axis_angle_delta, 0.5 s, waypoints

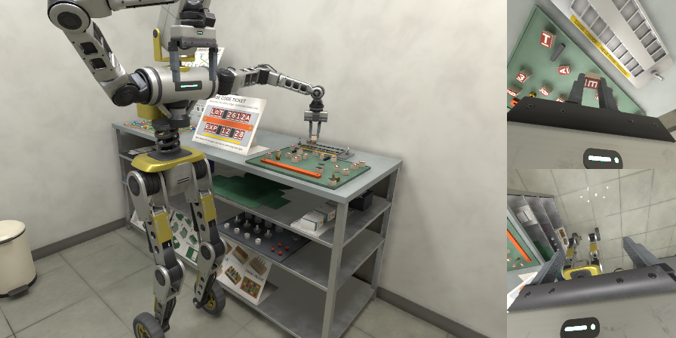R 364 -173 1267, 0 0 -100, 0 -100 0, 110. L 259 644 955, 0 0 -100, 85 52 0, 25. Base. Camera 1060 -731 1326, -62 71 -34, 75 66 2

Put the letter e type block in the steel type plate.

right position: 0.0 0.0 0.0
left position: -8.0 5.6 -1.1; rotation: 0.00 0.00 1.00 51.1; gripper: 1.5
base: 0.0 0.0 0.0
